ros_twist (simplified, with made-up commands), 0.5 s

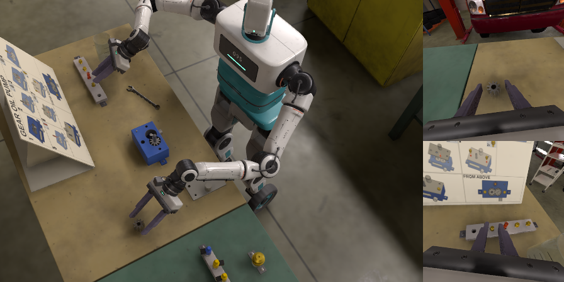R 532 -393 1038, 65 -33 -69, -45 -89 0, 27. L 766 210 1007, 75 -6 -66, -7 -100 0, 65. Base. Camera 1066 788 2564, -39 -37 -85, -75 65 6

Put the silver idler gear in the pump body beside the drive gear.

right_twist: {linear: {x: 0.000, y: 0.000, z: 0.000}, angular: {x: 0.00, y: 0.00, z: 0.00}}
right_gripper: {position: 0.027}
left_twist: {linear: {x: 0.000, y: 0.001, z: -0.001}, angular: {x: 0.00, y: 0.00, z: 0.00}}
left_gripper: {position: 0.028}
cmd_vel: {linear: {x: 0.000, y: 0.000}, angular: {z: 0.000}}
